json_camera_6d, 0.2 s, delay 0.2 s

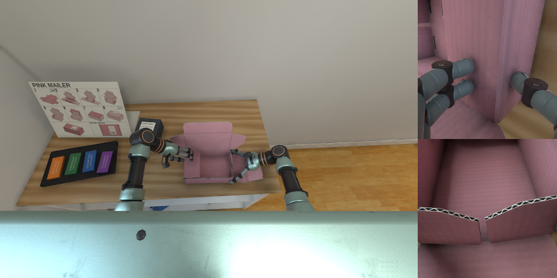R 104 130 776, -86 25 44, 1 -86 50, 126, tips 0 -84 141, 12 76 145, -12 74 146. L -104 92 744, 60 40 69, -80 31 52, 35, tips 0 31 145, 12 -21 146, -12 -21 146. Base. Head 0 60. Camera 770, 0 -50 -86
{"right": {"position": [0.104, 0.130, 0.776], "rotation": [-0.505, -0.438, -0.744, 0.005, -0.863, 0.504], "gripper": 0.126, "thumb": [0.000, -0.084, 0.141], "index": [0.012, 0.076, 0.145], "middle": [-0.012, 0.074, 0.146]}, "left": {"position": [-0.104, 0.092, 0.744], "rotation": [0.011, 0.863, -0.506, -0.798, 0.313, 0.516], "gripper": 0.035, "thumb": [0.000, 0.031, 0.145], "index": [0.012, -0.021, 0.146], "middle": [-0.012, -0.021, 0.146]}, "base": [0.000, 0.000, 0.000], "head": [0.001, 1.042]}

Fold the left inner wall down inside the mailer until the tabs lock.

{"right": {"position": [0.102, 0.132, 0.779], "rotation": [-0.505, -0.450, -0.737, 0.007, -0.855, 0.518], "gripper": 0.126, "thumb": [0.000, -0.061, 0.150], "index": [0.012, 0.067, 0.148], "middle": [-0.012, 0.044, 0.152]}, "left": {"position": [-0.099, 0.101, 0.760], "rotation": [0.017, 0.860, -0.510, -0.893, 0.243, 0.380], "gripper": 0.034, "thumb": [0.000, 0.030, 0.145], "index": [0.012, -0.020, 0.146], "middle": [-0.012, -0.022, 0.146]}, "base": [0.000, 0.000, 0.000], "head": [0.001, 1.042]}
